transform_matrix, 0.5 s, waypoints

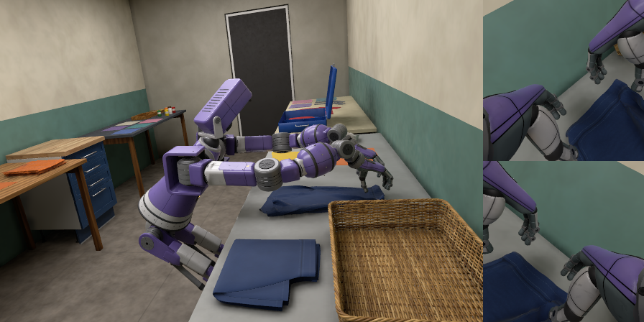R 785 -60 77, 12 10 -99, 96 24 15, 58, tips 15 10 124, 21 84 125, 4 83 125, -12 84 122. L 782 78 79, 13 -10 -99, -96 23 -15, 58, tips 15 -10 124, 21 -83 125, 4 -83 125, -12 -84 122. Base. Camera 597 -1370 608, -23 93 -28, 97 21 -12
right matrix: -0.248 0.961 0.124 0.785 0.966 0.236 0.104 -0.060 0.071 0.146 -0.987 0.077; gripper: 0.058; thumb: 0.015 0.010 0.124; index: 0.021 0.084 0.125; middle: 0.004 0.083 0.125; ring: -0.012 0.084 0.122
left matrix: -0.239 -0.962 0.131 0.782 -0.969 0.227 -0.097 0.078 0.064 -0.150 -0.987 0.079; gripper: 0.058; thumb: 0.015 -0.010 0.124; index: 0.021 -0.083 0.125; middle: 0.004 -0.083 0.125; ring: -0.012 -0.084 0.122
base: 0.000 0.000 0.000

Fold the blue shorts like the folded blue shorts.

right matrix: -0.199 0.979 0.050 0.748 0.979 0.197 0.044 -0.081 0.033 0.058 -0.998 0.129; gripper: 0.072; thumb: 0.015 0.003 0.124; index: 0.021 0.091 0.125; middle: 0.004 0.091 0.125; ring: -0.012 0.092 0.122
left matrix: -0.194 -0.980 0.054 0.747 -0.981 0.192 -0.042 0.101 0.031 -0.062 -0.998 0.125; gripper: 0.072; thumb: 0.015 -0.003 0.124; index: 0.021 -0.091 0.125; middle: 0.004 -0.091 0.125; ring: -0.012 -0.092 0.122
